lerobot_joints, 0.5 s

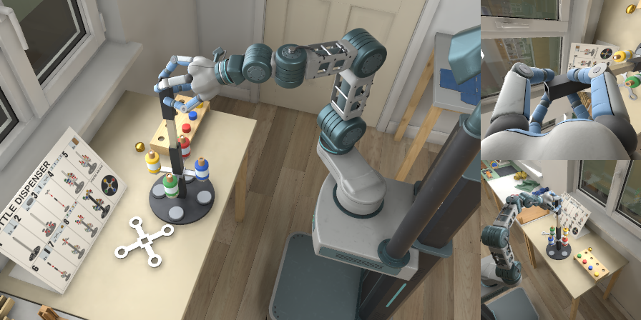R joints 50 -93 -7 98 34 25 -134, 630 64 513, 89 13 -44, -41 66 -63, 40, tips 0 -29 156, 29 0 156, 0 30 156, -30 0 156. Torso joints 584. Base. Camera 219 819 1281, 16 -60 -78, -96 -29 2
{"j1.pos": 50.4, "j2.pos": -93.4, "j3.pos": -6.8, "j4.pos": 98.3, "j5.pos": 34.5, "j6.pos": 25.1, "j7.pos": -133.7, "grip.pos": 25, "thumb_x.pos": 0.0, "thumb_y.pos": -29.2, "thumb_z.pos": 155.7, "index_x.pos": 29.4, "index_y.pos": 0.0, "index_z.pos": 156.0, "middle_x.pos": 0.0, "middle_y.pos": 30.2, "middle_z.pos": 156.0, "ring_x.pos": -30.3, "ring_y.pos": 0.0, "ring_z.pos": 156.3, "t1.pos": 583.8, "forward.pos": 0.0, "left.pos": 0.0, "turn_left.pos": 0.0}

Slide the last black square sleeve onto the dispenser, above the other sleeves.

{"j1.pos": 54.1, "j2.pos": -95.8, "j3.pos": -3.8, "j4.pos": 113.7, "j5.pos": 30.1, "j6.pos": 9.4, "j7.pos": -123.7, "grip.pos": 16, "thumb_x.pos": 0.0, "thumb_y.pos": -6.5, "thumb_z.pos": 144.9, "index_x.pos": -4.6, "index_y.pos": -1.0, "index_z.pos": 137.0, "middle_x.pos": -2.0, "middle_y.pos": -5.8, "middle_z.pos": 135.0, "ring_x.pos": 5.7, "ring_y.pos": -1.0, "ring_z.pos": 135.3, "t1.pos": 583.8, "forward.pos": -0.1, "left.pos": 0.0, "turn_left.pos": 0.0}
